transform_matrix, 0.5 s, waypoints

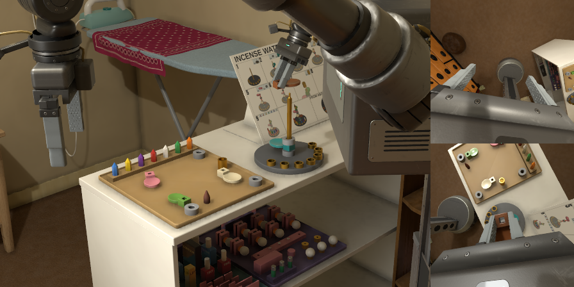R 184 -743 1026, 42 21 -88, 46 -89 1, 26. L 547 285 1301, 0 0 -100, 0 -100 0, 110. Camera 310 1188 1688, 3 -91 -40, -100 -2 -3
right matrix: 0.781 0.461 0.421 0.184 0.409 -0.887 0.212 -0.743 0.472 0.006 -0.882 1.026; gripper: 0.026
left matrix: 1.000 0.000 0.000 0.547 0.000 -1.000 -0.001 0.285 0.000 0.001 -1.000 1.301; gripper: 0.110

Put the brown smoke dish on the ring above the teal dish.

right matrix: 0.660 0.660 0.359 0.136 0.583 -0.751 0.308 -0.754 0.474 0.006 -0.881 1.020; gripper: 0.000
left matrix: 1.000 0.004 -0.001 0.547 0.004 -1.000 0.000 0.285 -0.001 0.000 -1.000 1.301
